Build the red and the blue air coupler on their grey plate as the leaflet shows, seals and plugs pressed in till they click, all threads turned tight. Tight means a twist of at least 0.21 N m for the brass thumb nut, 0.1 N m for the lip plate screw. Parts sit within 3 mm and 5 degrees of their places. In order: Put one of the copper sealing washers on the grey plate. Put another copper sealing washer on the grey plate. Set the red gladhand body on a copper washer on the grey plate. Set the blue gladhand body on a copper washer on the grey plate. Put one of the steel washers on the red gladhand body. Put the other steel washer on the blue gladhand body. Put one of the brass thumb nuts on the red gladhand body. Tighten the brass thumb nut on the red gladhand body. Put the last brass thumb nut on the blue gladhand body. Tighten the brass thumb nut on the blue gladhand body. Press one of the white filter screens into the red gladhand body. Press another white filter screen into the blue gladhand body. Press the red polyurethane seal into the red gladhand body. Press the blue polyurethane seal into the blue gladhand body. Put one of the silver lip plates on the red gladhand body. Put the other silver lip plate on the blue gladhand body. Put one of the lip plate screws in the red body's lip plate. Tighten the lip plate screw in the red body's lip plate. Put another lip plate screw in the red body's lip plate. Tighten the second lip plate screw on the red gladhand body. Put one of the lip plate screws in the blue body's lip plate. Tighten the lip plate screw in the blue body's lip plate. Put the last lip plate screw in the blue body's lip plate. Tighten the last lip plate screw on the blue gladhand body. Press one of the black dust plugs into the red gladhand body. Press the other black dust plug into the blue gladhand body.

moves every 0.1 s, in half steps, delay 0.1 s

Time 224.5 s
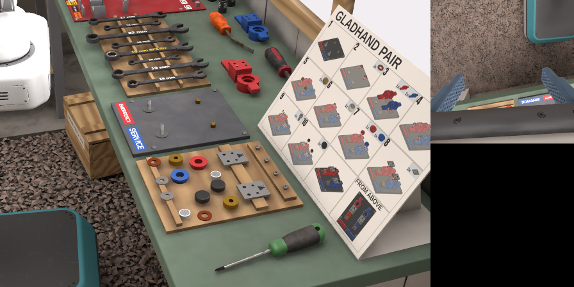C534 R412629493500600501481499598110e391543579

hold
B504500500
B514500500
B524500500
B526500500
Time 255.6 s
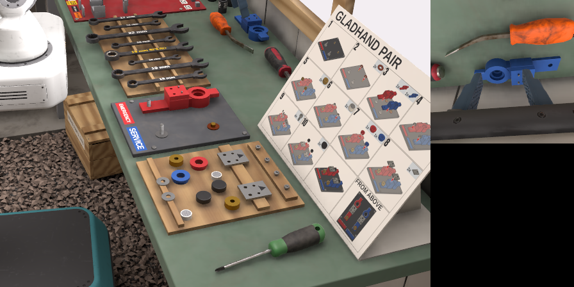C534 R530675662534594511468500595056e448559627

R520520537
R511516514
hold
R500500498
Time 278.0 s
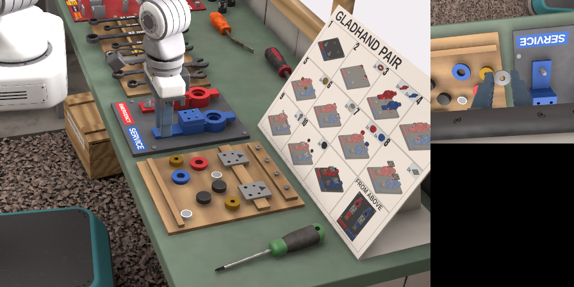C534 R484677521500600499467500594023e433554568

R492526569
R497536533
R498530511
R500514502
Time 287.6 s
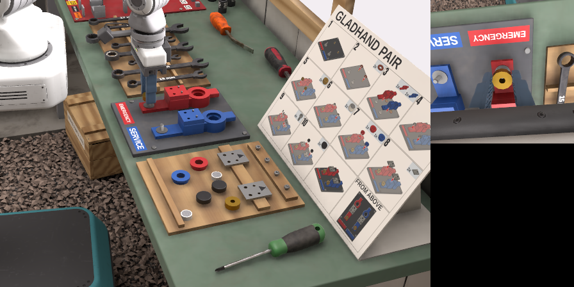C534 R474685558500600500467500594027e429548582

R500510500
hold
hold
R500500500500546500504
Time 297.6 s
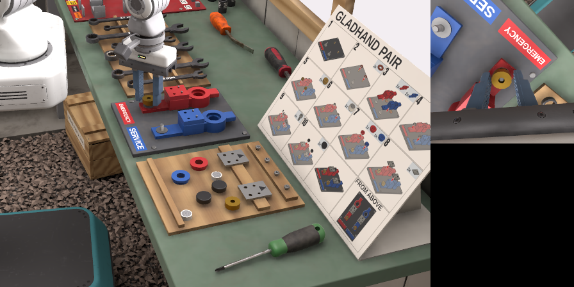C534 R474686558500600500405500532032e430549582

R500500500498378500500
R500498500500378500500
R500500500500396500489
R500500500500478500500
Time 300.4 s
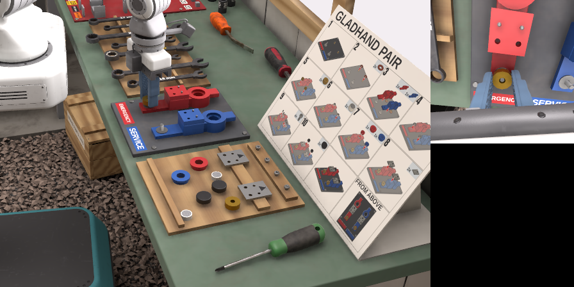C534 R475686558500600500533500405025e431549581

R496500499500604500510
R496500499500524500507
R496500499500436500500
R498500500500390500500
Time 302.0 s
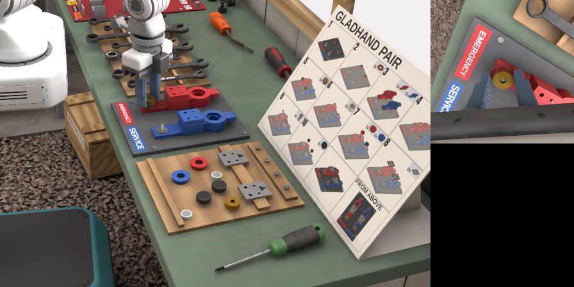C534 R474686558500600500538500592032e431549581

R500500500498378500500
R500500500500380500500
R500498500500380500500
R500498500500380500500
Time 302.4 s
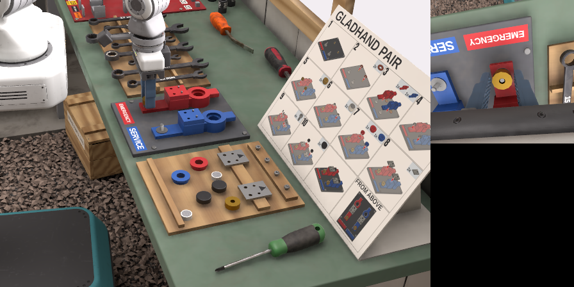C534 R474686558500600500463500593032e431549581

R500500500498378500500
R500500500498378500500
R500500500500380500500
R500500500500380500500
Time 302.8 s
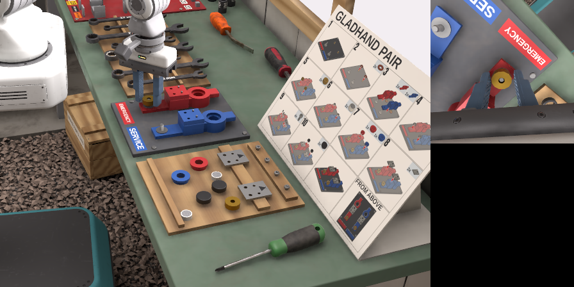C534 R474686558500600500402500521032e431549581

R500500500500380500500
R500500500498378500500
R500500500498386500500
R500500500500428500500
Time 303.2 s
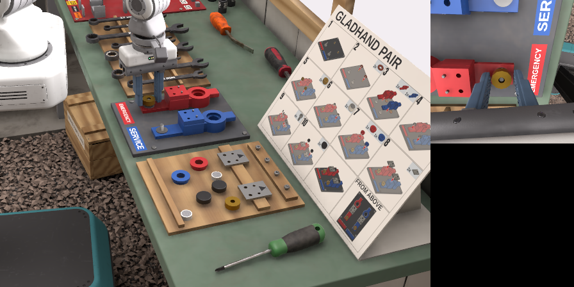C534 R474686558500600500420500440032e431549581

R500498500500472500500
hold
hold
R500500500502550500488
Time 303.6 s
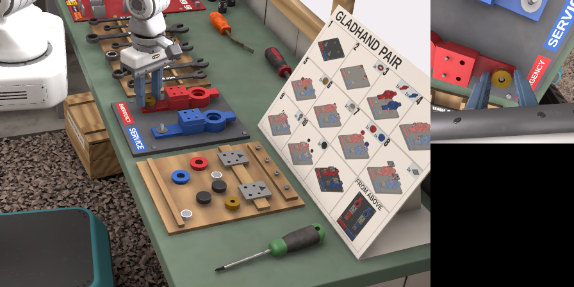C534 R474686558500600500429500430032e431549582

R500500500502598500500
R500500500500620500500
R500500500500620500500
R498500500500620500500
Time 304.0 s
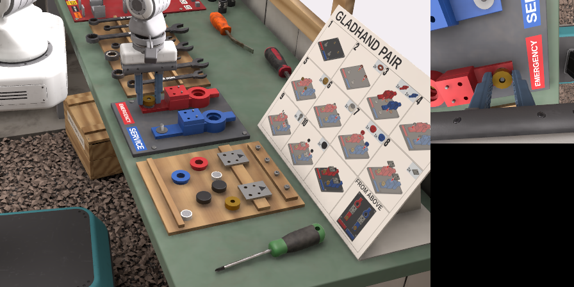C534 R475686558500600500400500500027e431549581

R498500500500622500500
R498500500500622500500
R498500500502620500500
R498500500502620500500
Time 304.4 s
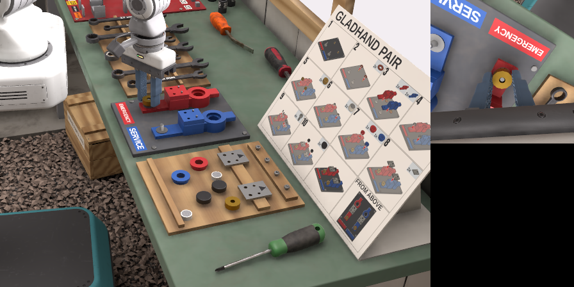C534 R475686558500600500436500577027e431549581

R498500500502622500500
R498500500500622500500
R498500500502620500500
R498500500502620500500
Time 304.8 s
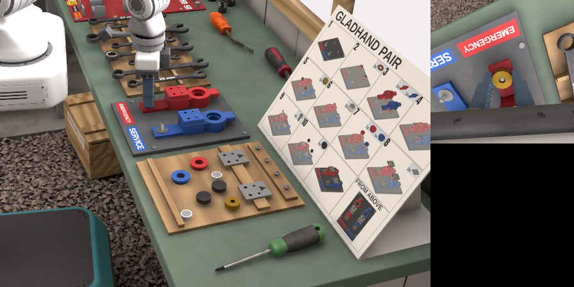C534 R475686558501600500518500598027e431549582

R498500500502622500500
R498500500502622500500
R498500498502620500500
R498500498502620500500
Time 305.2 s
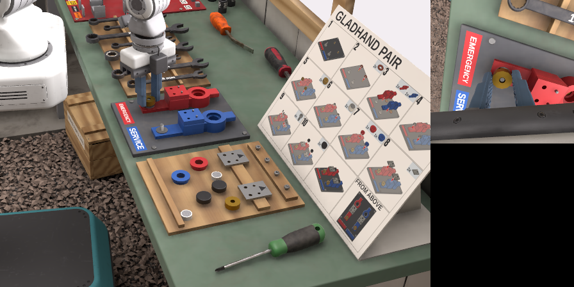C534 R475686558500600500587500549027e431549582

R498500498502622500500
R498500498502622500500
R498500498500622500500
R498500498500622500500
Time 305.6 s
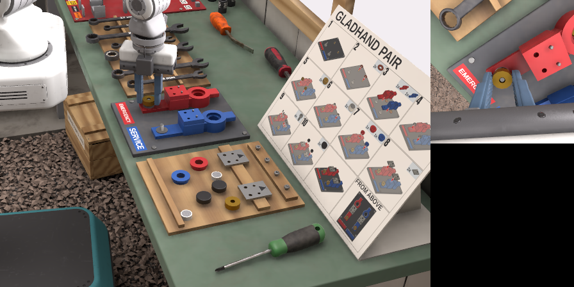C534 R475686558500600500597500475027e431549581

R498500498500620500500
R498500498500620500500
R498500498500620500500
R498500498502622500500
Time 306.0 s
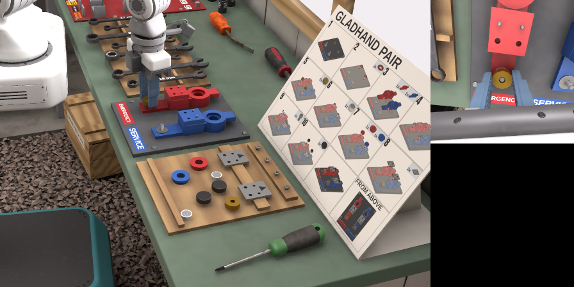C534 R475686558500600500543500410027e431549581

R498500498502606500510
R498500498500524500505
R498500500498436500500
R500500502498388500500
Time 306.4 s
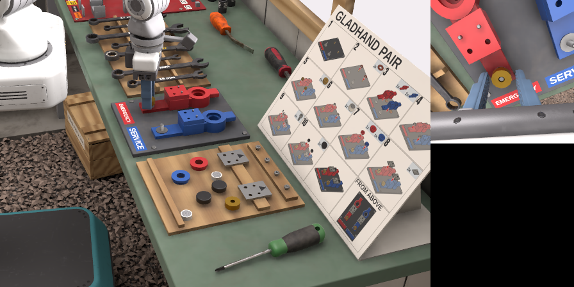C534 R474687558500600500513500401034e431549581

R500500500500380500500
R500500498500380500500
R500500500500380500500
R500500502498378500500
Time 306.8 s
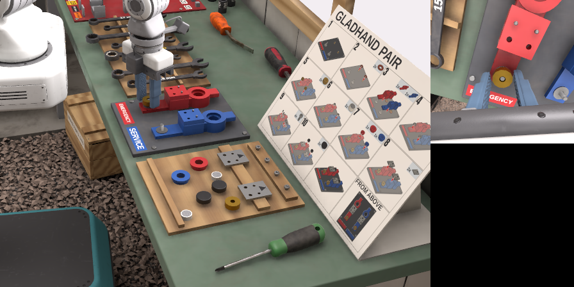C534 R474687558501600500584500446032e431549581

R500500500498378500500
R500500500500378500500
R500500500500380502500
R500500500498380500500
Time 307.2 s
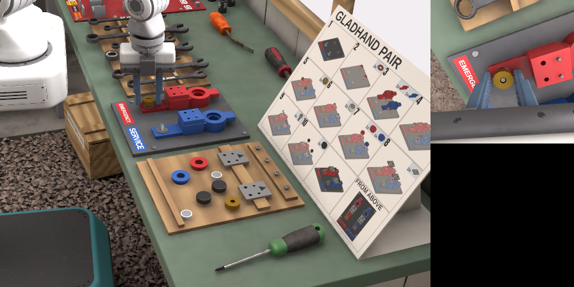C534 R474687558501600500598499520032e431549581

R500498500498380500500
R500498500500378500500
R500500500500378500500
R500500500498380500500
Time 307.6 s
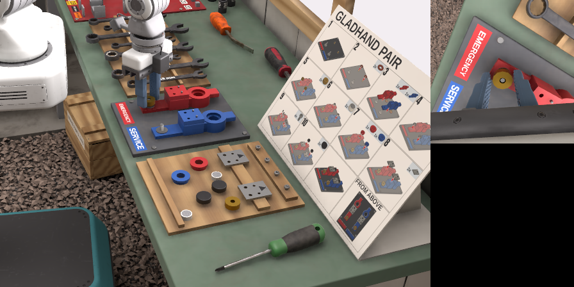C534 R474687558500600500538499593032e431549581

R500500500498380500500
R500500500500380500500
R500500498500380500500
R500500498498378500500
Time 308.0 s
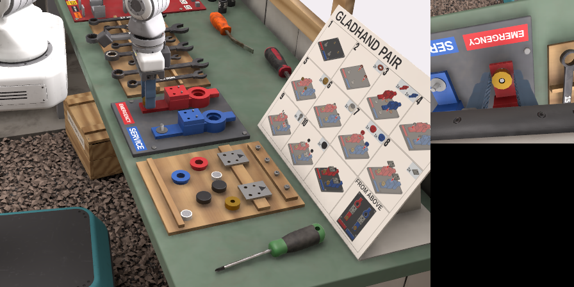C534 R474687558500600501454500589032e431549581

R500500500498378500500
R500500502498380500500
R500500500500380500500
R500498500500378500500
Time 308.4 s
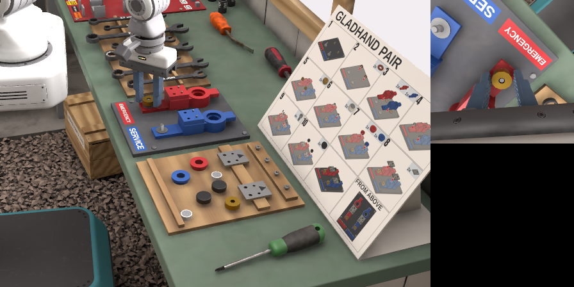C534 R474687558500600500405500532032e431549581

R500500500500378500500
R500500500498380500500
R500500500498396500489
R500498500500476500500
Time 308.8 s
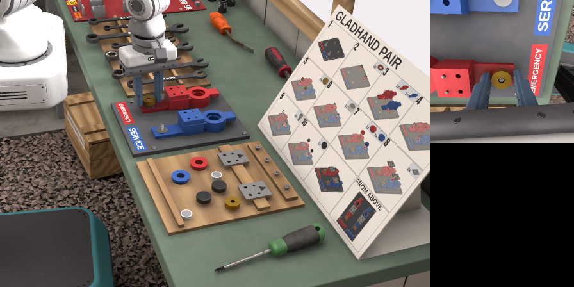C534 R474687558500600500419500442031e431549581

R500500500502564500500
R498500498502612500500
R498500498500622500500
R498500498500624500500
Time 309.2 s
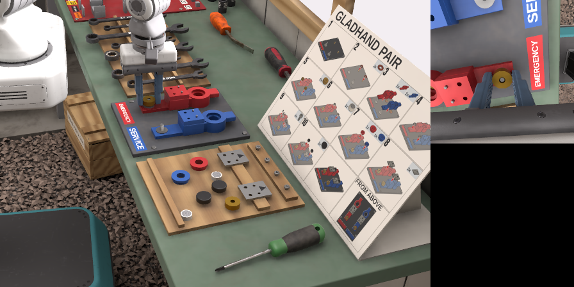C534 R475687558500600500400500499027e431549581

R498500498500624500500
R498500498500622500500
R498500498500622500500
R498500498500624500500
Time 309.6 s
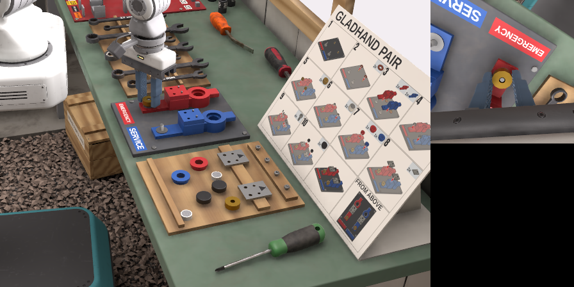C534 R475687558500600500435500576027e431549581

R498500498502624500500
R498500498502622500500
R498500498500622500500
R498500498500622500500
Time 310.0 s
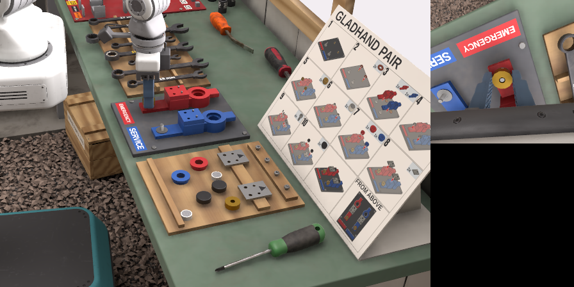C534 R475687558500600500517500599027e431549581

R498500500502624500500
R498500500502624500500
R498500500502624500500
R498500500502622500500
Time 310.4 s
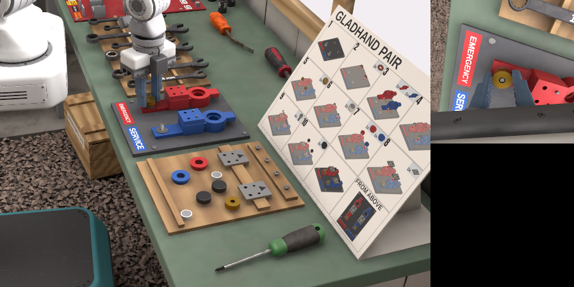C534 R475687558500600500587500549027e431549581

R498500500502622500500
R498500500502622500500
R498500500502622500500
R498500500502622500500
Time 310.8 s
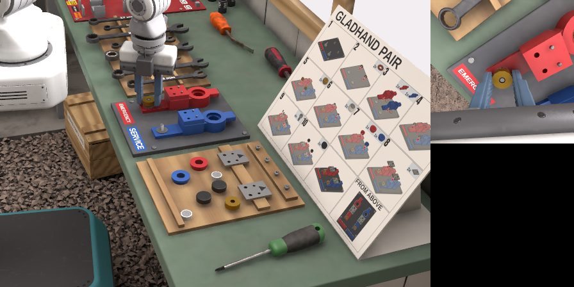C534 R475687558500600500594500465027e431549581

R498500500500622500500
R498500500500620500500
R498500500500620500500
R498500500500620500500
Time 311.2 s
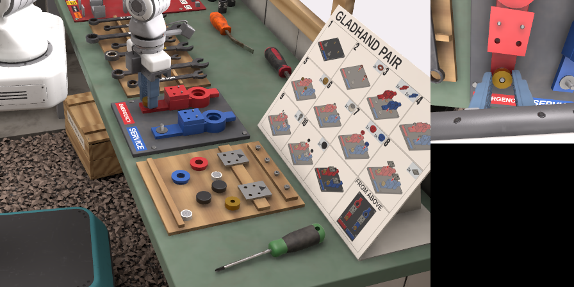C534 R475687558500600500533500406027e431549581

R498500500500614500500
R498500500500572500500
R498500500500528500500
hold
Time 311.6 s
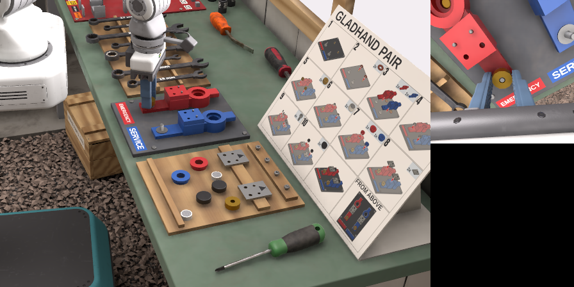C534 R475687558500600500480500402027e431549581

hold
R498500500500456500510
R498500500500410500505
R498500500500388500500
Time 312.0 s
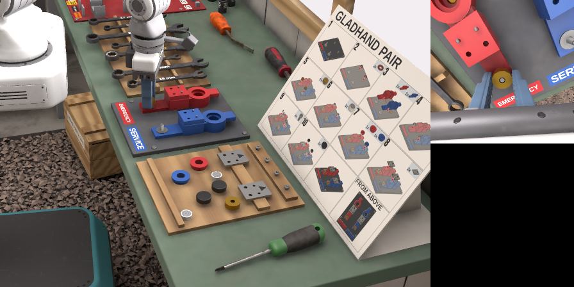C534 R475687558500600500499500400027e431549581

R498500500500386500500
R500498498500388500500
R500498500500390500500
R500500500500390500500
